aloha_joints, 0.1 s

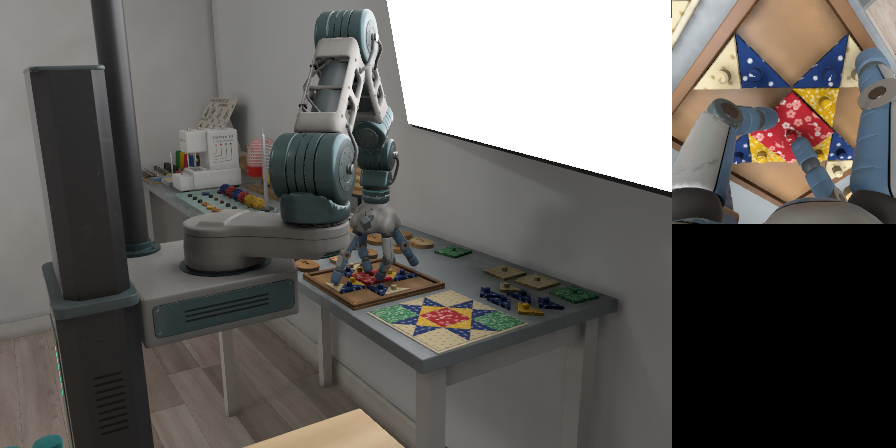R joints 45 -85 32 117 -3 30 -49, 437 120 35, -2 4 -100, 0 100 4, 27, tips 0 -22 157, 98 0 156, 0 24 157, -108 0 151. Torso joints 569. Base. Camera -245 -963 465, 46 85 -24, 87 -48 -3
[0.777, -1.478, 0.558, 2.045, -0.046, 0.528, -0.848, 0.17, 0.000, -0.022, 0.157, 0.098, 0.000, 0.156, 0.000, 0.024, 0.157, -0.108, 0.000, 0.151, 0.569, 0.000, 0.000, 0.000]

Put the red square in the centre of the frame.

[0.777, -1.478, 0.566, 2.046, -0.046, 0.518, -0.847, 0.08, 0.000, -0.001, 0.146, 0.098, 0.000, 0.156, 0.000, -0.005, 0.140, -0.108, 0.000, 0.150, 0.569, 0.000, 0.000, 0.000]
